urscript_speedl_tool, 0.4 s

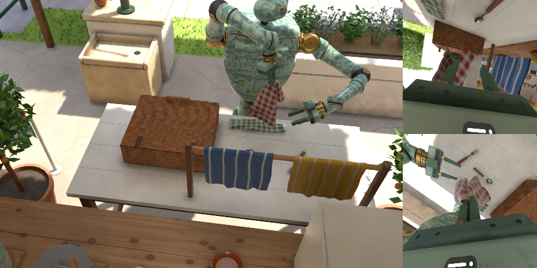R 314 1053 1297, 22 97 -10, -76 11 -64, 2. L 435 1259 1273, -91 39 -10, 10 0 -99, 50. Base. Camera 1474, 0 73 68, 100 0 0

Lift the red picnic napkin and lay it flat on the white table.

speedl(in_tool([0.000, 0.000, 0.002, -0.08, 0.04, 0.38]), a=5) # right
rq_move(246) # right
speedl(in_tool([0.003, -0.012, 0.027, -0.24, -0.02, -0.11]), a=5) # left
rq_move(139) # left
set_base([0.000, 0.000, 0.000])
